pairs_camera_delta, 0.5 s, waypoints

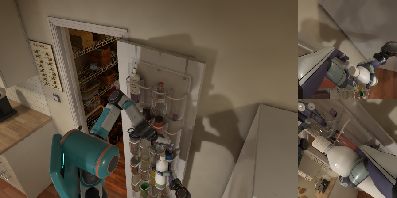R 50 393 1177, -91 -25 33, 41 -50 76, 44, tips 15 15 121, 21 83 123, 4 64 123, -13 71 119, -28 97 101. L 78 291 1087, -2 83 55, -93 20 -32, 70, tips 15 -4 122, 24 -90 123, 6 -90 123, -9 -31 78, -18 -32 70. Camera 2395, 2 -83 -55

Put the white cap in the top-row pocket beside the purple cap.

R: position x=-3 y=+0 z=+0 rotation rx=+0.0 ry=+0.1 rz=+0.0 grip=-15 thumb thumb_x=+1 thumb_y=+32 thumb_z=-7 index index_x=-1 index_y=-18 index_z=-1 middle middle_x=+1 middle_y=-18 middle_z=-8 ring ring_x=+0 ring_y=-3 ring_z=+0 little little_x=+0 little_y=+0 little_z=+0 | L: position x=-2 y=-1 z=+0 rotation rx=+0.0 ry=-0.1 rz=+0.0 grip=+1 thumb thumb_x=+0 thumb_y=+0 thumb_z=+0 index index_x=+0 index_y=+0 index_z=+0 middle middle_x=+0 middle_y=+0 middle_z=+0 ring ring_x=+0 ring_y=+0 ring_z=-1 little little_x=+1 little_y=-1 little_z=+1
